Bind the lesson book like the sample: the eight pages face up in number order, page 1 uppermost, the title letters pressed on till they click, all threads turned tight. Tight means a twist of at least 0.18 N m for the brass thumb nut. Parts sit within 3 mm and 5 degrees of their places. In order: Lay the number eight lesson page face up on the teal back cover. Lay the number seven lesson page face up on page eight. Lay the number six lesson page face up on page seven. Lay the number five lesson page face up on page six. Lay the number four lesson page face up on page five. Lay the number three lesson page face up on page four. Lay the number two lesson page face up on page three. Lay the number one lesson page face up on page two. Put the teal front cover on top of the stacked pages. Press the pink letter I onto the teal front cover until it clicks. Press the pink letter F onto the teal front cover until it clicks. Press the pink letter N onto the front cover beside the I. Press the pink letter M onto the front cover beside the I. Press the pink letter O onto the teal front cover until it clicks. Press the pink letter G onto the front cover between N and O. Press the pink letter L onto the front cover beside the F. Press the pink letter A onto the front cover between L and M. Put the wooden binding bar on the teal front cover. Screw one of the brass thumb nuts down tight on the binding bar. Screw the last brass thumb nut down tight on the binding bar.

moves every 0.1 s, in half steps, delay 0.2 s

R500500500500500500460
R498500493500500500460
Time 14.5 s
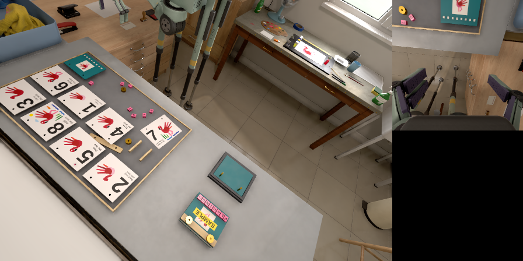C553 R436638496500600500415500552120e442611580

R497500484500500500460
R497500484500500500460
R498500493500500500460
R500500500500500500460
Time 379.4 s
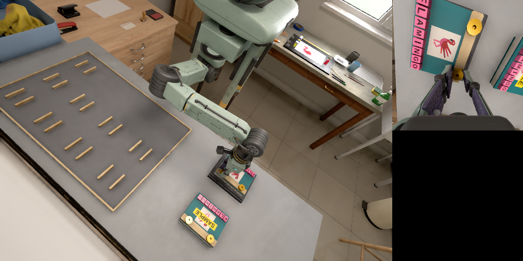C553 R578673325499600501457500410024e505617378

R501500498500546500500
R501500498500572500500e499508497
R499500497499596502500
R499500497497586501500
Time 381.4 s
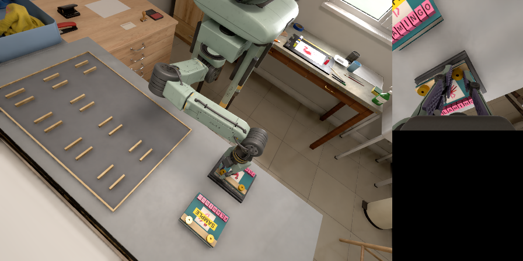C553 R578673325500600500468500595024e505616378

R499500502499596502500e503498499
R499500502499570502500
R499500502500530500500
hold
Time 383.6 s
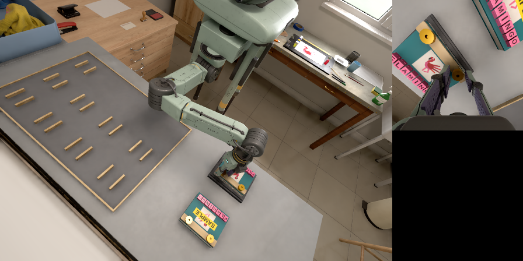C553 R578674324500600500412500452033e504629374

R500500500503376499500e502516494
R502500501503376499500e502492501
R502500501500376500500e499486504
R499500502498376499500
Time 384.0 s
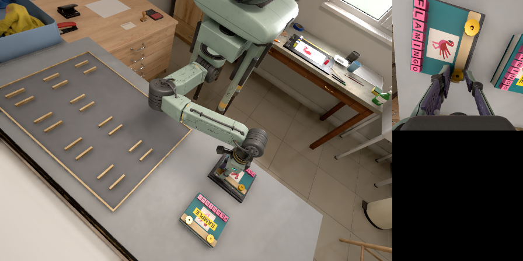C553 R578674324500600501482501402033e505629374

R500500500501378498500e498508499
R500500500500378500500e501488503
R499500502500376500500e502492501
R499500502500376500500
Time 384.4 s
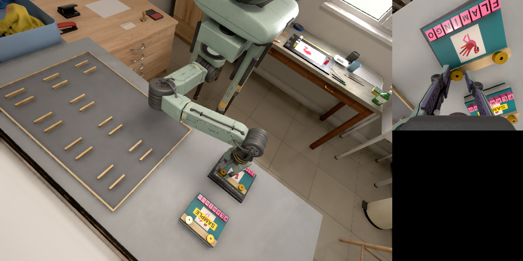C553 R578674325500600500565500424033e504629374

R500500500501378498500e499496502
R500500500501378498500e498484506
R499498502500374500495
R499500502500378500500e499520496
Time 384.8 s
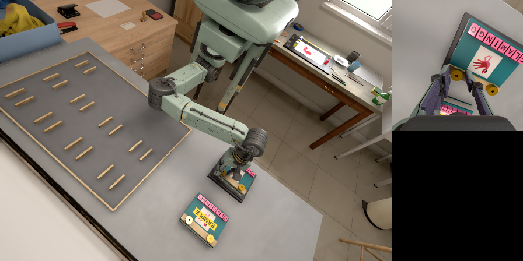C553 R578673325500600500599500514033e504628375

R500502500500386500500
R500500500500424500500
R500500500
hold
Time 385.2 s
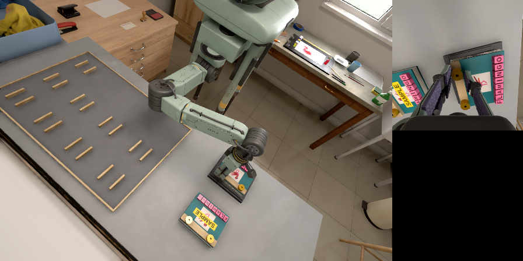C553 R578673325500600500571500571028e504632373

hold
hold
hold
R500500500500548500472e499486504
R502500501500598500500
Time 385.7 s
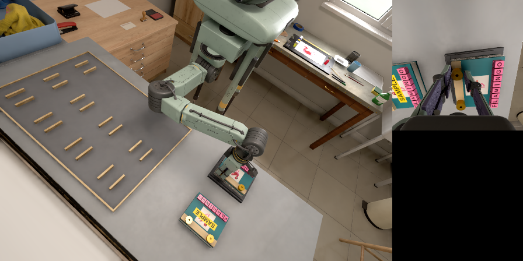C553 R578673325500600500570500572028e504632373

R502500501500622500500e500474506
R502500501500624500500
R502500501500624500500e502474505
R503500499500622500500
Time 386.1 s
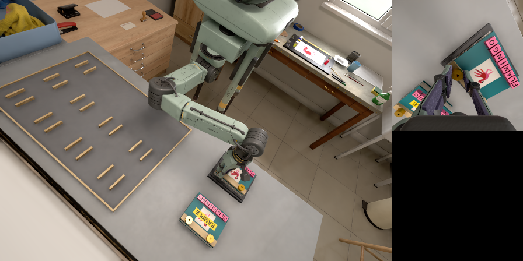C553 R578674325500600500600500502024e504628375

R503500499499622502500e504470506
R503500499499624502500
R501500498499622502500e504470508
R501500498500624500500e505464510
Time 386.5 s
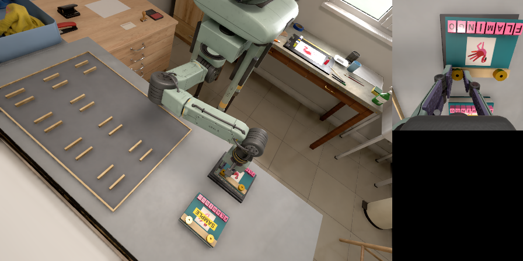C553 R578674325500600500565500424024e504622376

R501500498500624500500
R501500498500624500500e503486503
R500500500500624500500e503498499
R500500500499622502500
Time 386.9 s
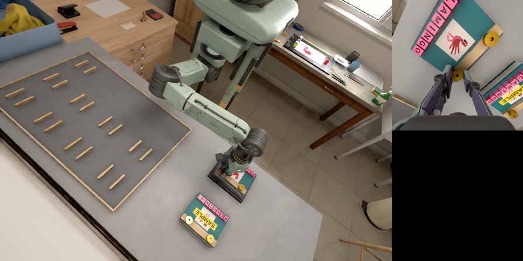C553 R578674324500600500482500402024e505617378

R500500500499622502500e501502498
R500500500499622502500
R500500500500626500500e499498502
R500500500499626502500e499500502
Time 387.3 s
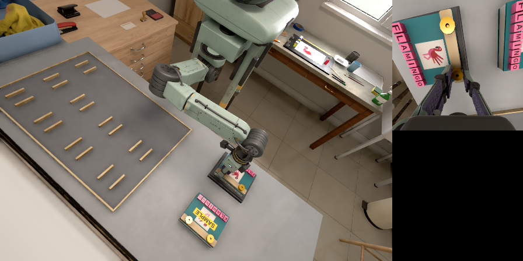C553 R578674325500600501413500451024e505617378

R500500500499624502500
R500500500499622502500e498504499
R500500500499624502500
R499500502499624502500e498502499
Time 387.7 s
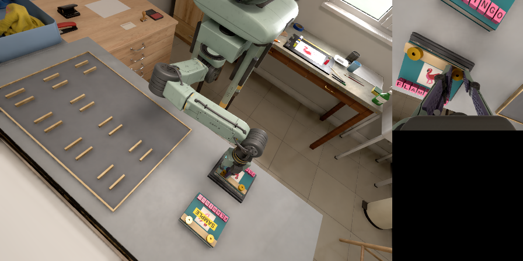C553 R578674325500600501407500537024e505617378

R499500502499626502500e500500500
R499500502499624502500
R499500502499626502500
R500500500499614502500e509466510
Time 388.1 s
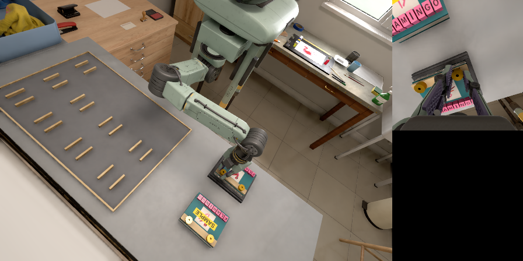C553 R578674325500600500482500598024e505616378

R500500500500574500500
R500500500500528500500
hold
hold
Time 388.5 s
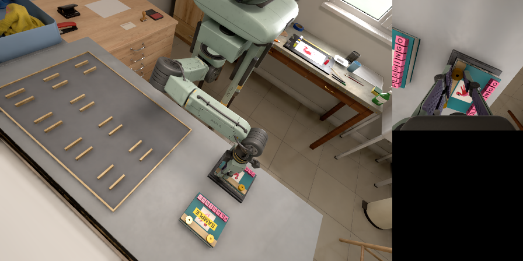C553 R578674325500600500525500597024e506612380

R500500500500450500510
R500500500500402500509e495528490
R500500500500378500500
R498500499502376501500e495532490
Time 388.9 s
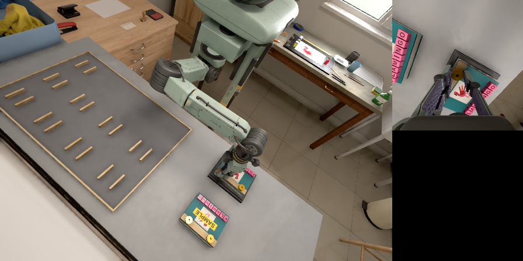C553 R578674325500600500482500598033e505615379

R500500500502376501500
R501500498500378500500e497530490
R501500498501376498500
R501500498501378498500e498524493
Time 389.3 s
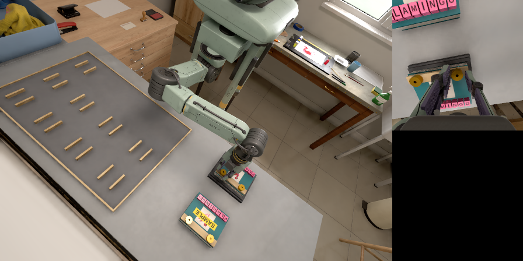C553 R578674325500600500418500557033e504622376

R501502498500376500500
R500500500500378500500e503522492
R502500501500376500500
R502500501500376500500e505520491
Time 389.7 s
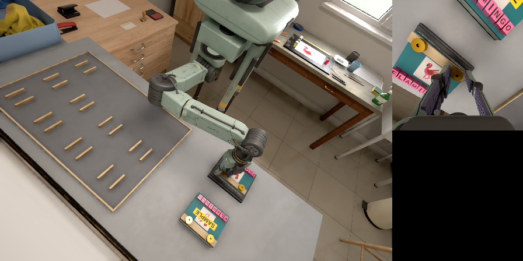C553 R578674324500600500404500473033e504627375

R502500501500376500500e503496499
R500500500500376500500e501486503
R500500500500378500500
R502500501501378498500e499514497
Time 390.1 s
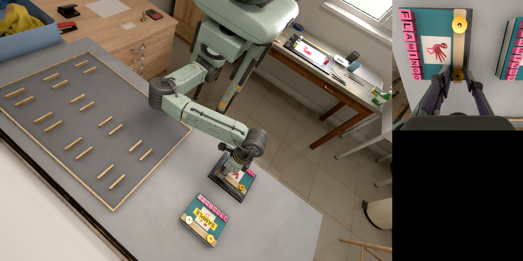C553 R578674324499600500460500408033e504628374

R502500501503378499500e499488504
R499500502500376500500e499488504
R500500500500376500500
R500502500500378500500e499514497
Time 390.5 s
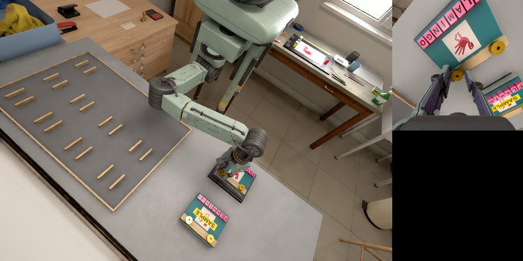C553 R578674325500600500546501411033e504628374

R500500500501378498500e499488504
R499498502500380500500e499488504
R499498502500378500500
R500502500501378498495e499520496
